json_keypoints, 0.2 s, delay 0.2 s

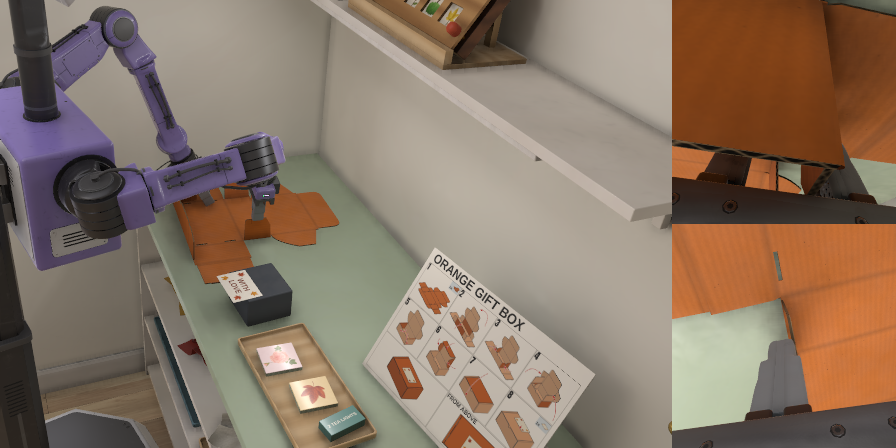R 551 2 888, 5 17 -98, 27 95 18, 0. L 535 254 820, 43 -12 -89, 27 96 0, 48. Base. Camera -311 -1351 1874, 54 65 -53, 80 -59 9
{"right": {"points": [544.9, -19.1, 1006.1, 548.5, -7.6, 886.3, 553.8, 11.3, 889.9]}, "left": {"points": [483.5, 268.6, 926.8, 544.5, 287.0, 819.6, 526.5, 221.8, 819.5]}, "base": [0.0, 0.0, 0.000]}

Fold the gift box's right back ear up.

{"right": {"points": [545.9, 23.9, 1024.0, 543.3, 14.5, 904.0, 548.8, 33.7, 904.0]}, "left": {"points": [483.0, 269.4, 913.4, 544.4, 287.2, 806.4, 526.3, 222.0, 806.5]}, "base": [-0.1, 0.0, 0.000]}
